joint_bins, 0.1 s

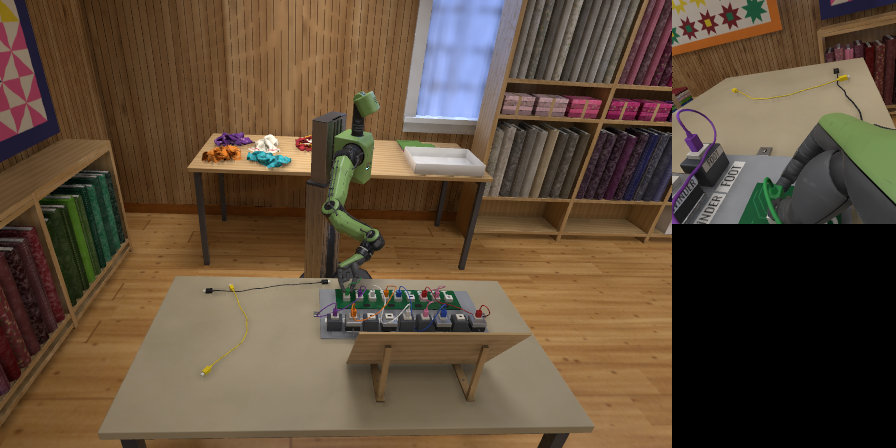R joints 21 62 60 -87 141, 370 -801 894, 32 -64 -69, -89 -46 1, 2, tips 15 35 124, 16 58 125, 6 45 62, -10 43 56. Torso joints 602. Base. Camera 789 -1918 1801, -35 81 -47, 90 42 6

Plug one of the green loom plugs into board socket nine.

126 128 128 130 128 0 130 135 123 130 121 123 128 128 128 128 128 128 128 128 128 128
